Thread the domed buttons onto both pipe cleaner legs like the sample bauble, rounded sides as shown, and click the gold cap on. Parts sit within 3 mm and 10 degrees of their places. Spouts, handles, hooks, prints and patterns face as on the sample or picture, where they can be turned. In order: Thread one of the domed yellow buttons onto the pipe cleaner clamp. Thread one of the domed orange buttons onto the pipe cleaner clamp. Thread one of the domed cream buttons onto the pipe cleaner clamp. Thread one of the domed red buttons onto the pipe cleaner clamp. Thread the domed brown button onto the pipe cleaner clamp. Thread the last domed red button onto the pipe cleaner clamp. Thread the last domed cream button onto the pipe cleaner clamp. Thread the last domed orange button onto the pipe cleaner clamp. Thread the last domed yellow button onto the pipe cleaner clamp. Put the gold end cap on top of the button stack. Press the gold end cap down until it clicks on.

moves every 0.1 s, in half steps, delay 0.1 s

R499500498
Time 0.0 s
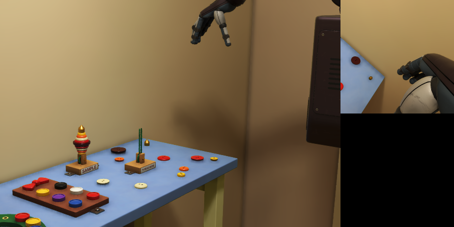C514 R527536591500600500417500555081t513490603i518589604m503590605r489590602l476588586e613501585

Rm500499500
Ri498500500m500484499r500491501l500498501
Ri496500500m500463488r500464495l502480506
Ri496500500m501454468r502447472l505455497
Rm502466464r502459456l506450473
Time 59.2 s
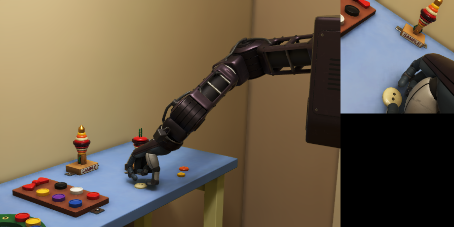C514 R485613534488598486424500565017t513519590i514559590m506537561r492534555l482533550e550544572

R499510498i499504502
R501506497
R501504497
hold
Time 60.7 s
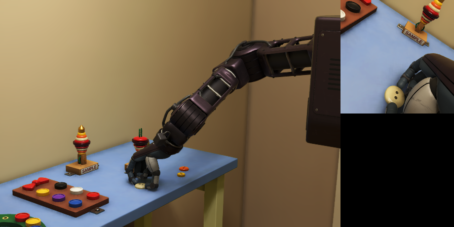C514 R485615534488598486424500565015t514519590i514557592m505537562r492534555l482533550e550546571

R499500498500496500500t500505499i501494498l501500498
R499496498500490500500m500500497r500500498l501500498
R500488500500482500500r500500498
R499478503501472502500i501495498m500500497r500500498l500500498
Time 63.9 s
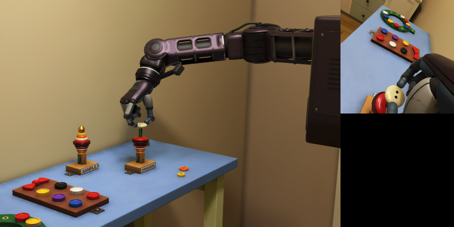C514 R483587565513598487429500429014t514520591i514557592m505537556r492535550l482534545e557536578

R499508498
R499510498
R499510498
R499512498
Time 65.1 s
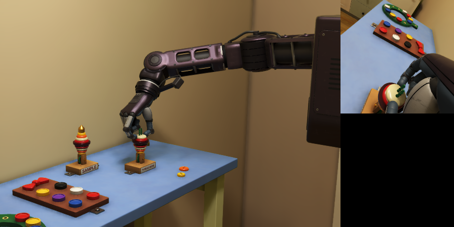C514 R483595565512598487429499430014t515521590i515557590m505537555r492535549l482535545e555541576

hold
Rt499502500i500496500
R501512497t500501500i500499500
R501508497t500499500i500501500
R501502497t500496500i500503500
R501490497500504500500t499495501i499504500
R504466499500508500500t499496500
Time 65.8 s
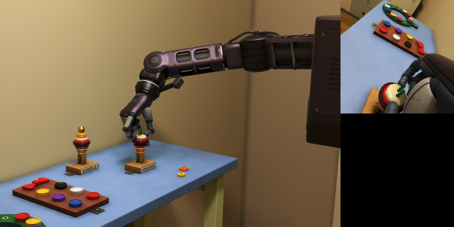C514 R483595565513598487429500430016t515519590i514559590m505537554r492535548l482535544e555541576

R512446498500512500500m500499502r500500502l500500501e526464522
R539454500502512499500t500499500i500501501m500499505l500499503
R566480500500512500500i500501501m500500505r500499505
R580518501500512500500t500500501m500500505l501498503e587492544
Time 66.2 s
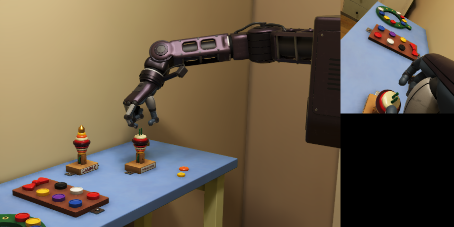C514 R486587565512598486424500435021t514516590i514562590m505536557r492535550l481534545e562535581

R577550500500512500500r500499504l501499502e581506533
R568570499499512498500m500500502l501499502
R562578500497512499500
R551574500500512500500l500500501
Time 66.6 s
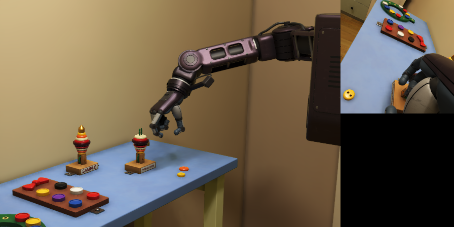C514 R502596566510598485418500442022t514515591i514563591m505536562r492534554l482533549e579536589

R538560498500512500500
R525544497500508500500
R515530499500506500500
Rr500500501
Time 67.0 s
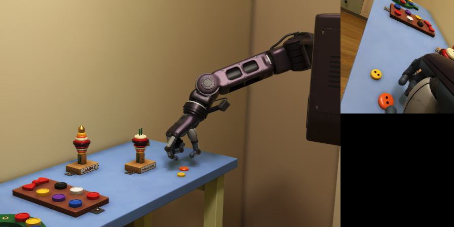C514 R511609566509598484414500449022t514515591i514563591m505536562r492534555l482533550e587542590

hold
R499498498
hold
R499500498t500502500i500499500
R499506496t500506499i500495499r500500499
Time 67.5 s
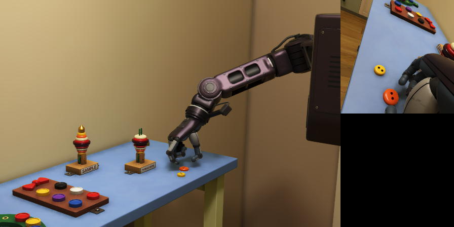C514 R511611566509598484413500450021t514516591i514563591m505536562r492534556l482533550e587542590

R495510493t500503500i500497501r499500500e491498499
R495514493t500507498i501493498m500500499r500500499l500500499
R499514496t500499500i500500501m500500501r500500501l500500501
R501512497m500500501r500500501l500500501
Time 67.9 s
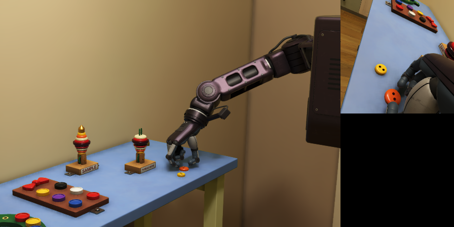C514 R511614565509598484413500450013t514522590i514557590m505536562r492534555l482533550e585543590

R501510497t500497501
R499506498
R499504498r500500499
Ri500501500
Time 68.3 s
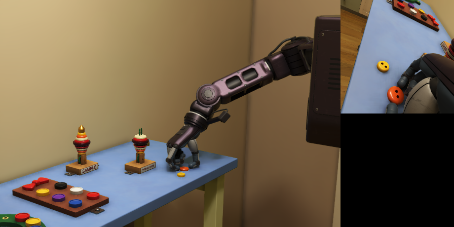C514 R511615565509598484413500450017t514519590i514559591m505537563r492534555l482533550e585544590

hold
Ri500502500
hold
Rt500505500i500496500
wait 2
Ri500496500
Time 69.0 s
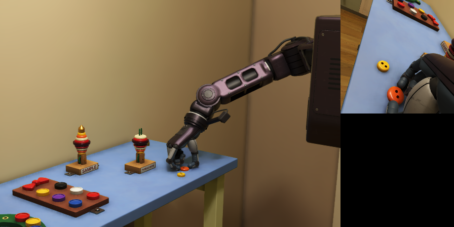C514 R511615565509598484413500450012t514522590i514556591m505536563r492534555l482533550e585544590

Rt500498500i500499500
Rt500500499i500498499m500500499r500500499l500500499
R501500497t500503499i501496498m500500497r500500497l501500498
R501492497500502500500
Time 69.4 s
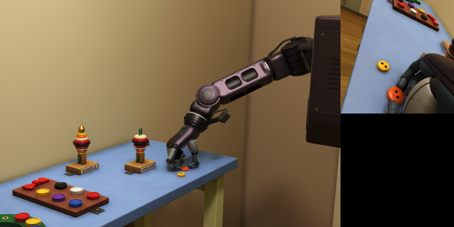C514 R511615565509598484413500450011t514522590i515555591m505537561r492534554l482533549e585544590

R499482498500504500500t501504499i501495499m500500497l501500498
R493464498500506500500t500503499i500497499m500500497r500500498l501500498
R487448499500508500500t500501499i500498499r500500498l500500498
R476434499500510500500m500500498r500501498
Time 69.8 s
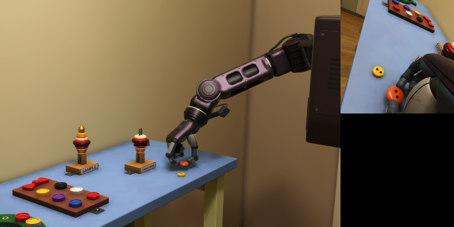C514 R509608565508598483411500454011t514523590i514555591m505537558r492534551l483533547e586540590

R465424498500510500500l500501499
R454424496500508500500e473458496
R445428496500508500500e460460490
R437438497500508500500
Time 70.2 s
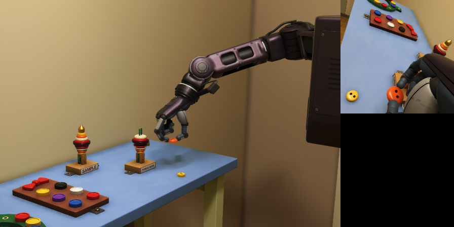C514 R500593565507598483408500460011t514523590i514555591m505537556r492535550l482534546e580532589

R430446497500510500500
R433466498502510499500
R441484497501508502500
R460500496501508502500
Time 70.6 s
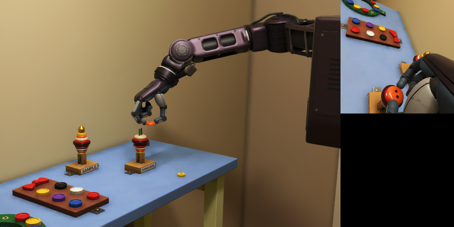C514 R487586565507598483406500465011t514523590i514555591m505537556r492535550l482534546e572529586

R478508498
hold
R499502498500502500500
R501500497
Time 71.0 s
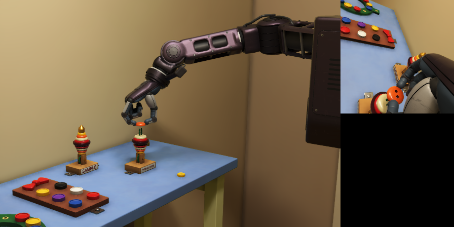C514 R483587565506598482405500468011t514523590i514555591m505537556r492535550l482534546e567530584

hold
hold
R499504498
R502508499
R502510499
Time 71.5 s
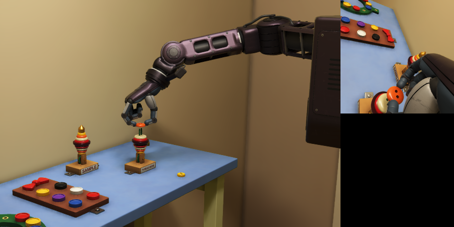C514 R483588565506598482405500469011t514523590i514555591m505537556r492535550l482534546e566531584

R502510499
R499512498
R499514498
R501522497
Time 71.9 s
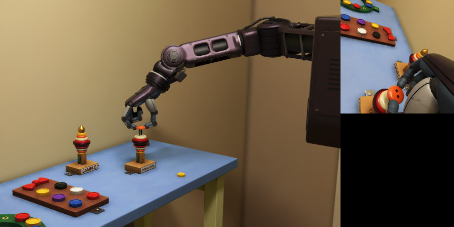C514 R483589565505598482405499469011t514523590i515555590m505537556r492535550l482534546e566532584

R501530497t500502500i500497500e495508498
R501528497l500500499e495510498
R501522497t500502500i501496500m500501499r500501499l500501499e497512499
Rt500503499m500501498r500501498e500508500
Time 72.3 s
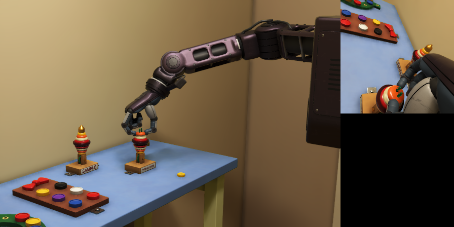C514 R483594565505598482405499469010t515523589i515555590m505537556r492535550l482534545e566533583

R501512497i501495499l500501498
Rm500500498r499501498
hold
Rt499502500i500496500r500500499
Rt500501500i500499500r501500500
R501508497t500499500i500501500m500500501r501500501l500500501
R501502497t500496500i500503500
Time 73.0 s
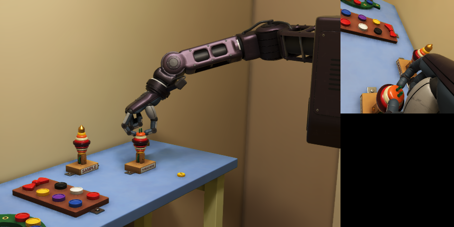C514 R483594565505598482405499469010t515524589i515555590m505537553r492536548l482535543e566534583

R501490497t500495501i500504500
R505468496
R514450492500502500500t499498500m500500502r499499501l500499501
R540462482500504500500t499499500i499501501m500499504l500500501
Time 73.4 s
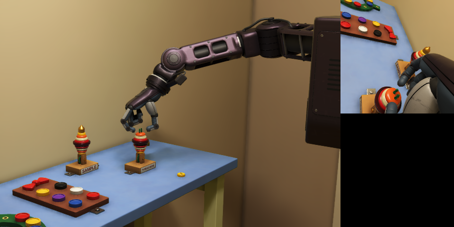C514 R483590565505598482405500469017t515519590i515559590m505537555r492536549l482535544e566532584

R566490472500504500500i499501501m500500505r500498503l501498503e554468522
R574524469500504500500i499501501m500500505r500498503l500499502
R569552469t500499501r500498503
R562572472500502500500m500500502r500500502l500500501
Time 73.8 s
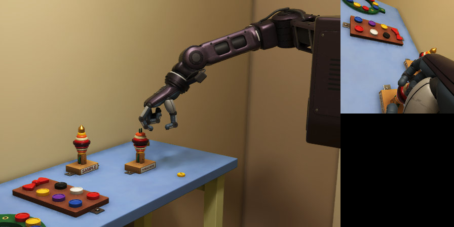C514 R496590560505598482404499472018t514518590i514561591m505537561r492533552l482533547e577526588

R555576477500502500500r500500502
R546570480499502498500r500501503l501499502e512514504
R536560482499502498500m500500501r500500502l501499502e508522503
R521544488500502500500l500500501e508526503
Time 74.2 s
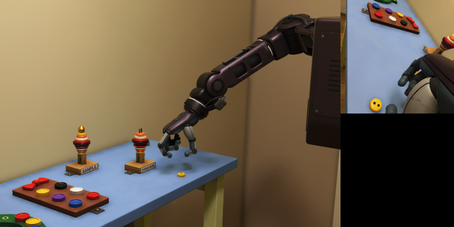C514 R508607555505598482404500474019t514517591i514561591m505537562r492533555l482532549e582531590

R512528493l500500501
R507514495
hold
R499500498
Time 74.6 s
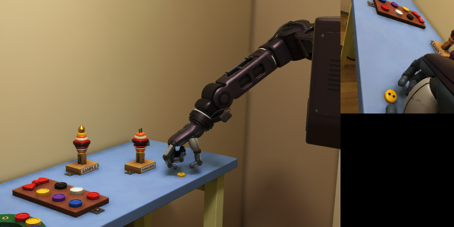C514 R510611554504598482403500474019t514517591i514561591m505537563r492533555l482532550e583534590

hold
R499500498t500503500i500499500
R497504497t500506498i501494498m500500499r500501499
R493510494t500503500i500497500m500499500r500501500
R495514493t500507498i501493498m500500499r500500499l500501499
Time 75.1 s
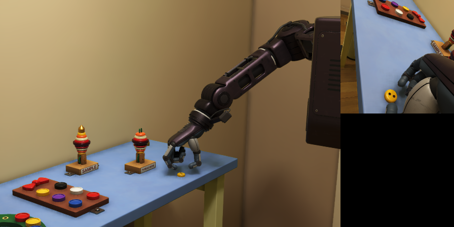C514 R509611554504598482403500474016t514520590i514559591m505537562r492533555l482532550e582534590

R496514495t500500501i500501501m500500501r500500501l500501500
R499512498500502500500t500504499i501495499m500500499r500500499
R501510497t500497501i499503501m500500501r500500501l500500501
R501506497
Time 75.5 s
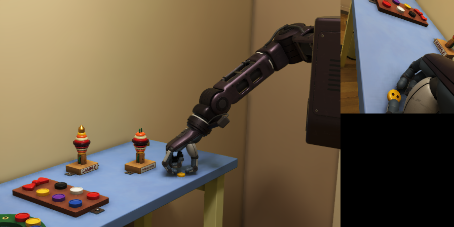C514 R508614554504598482403500475008t514525590i515554590m505537562r492534555l482533550e581536589

R499504498
hold
hold
Rt500504501i500496501
hold
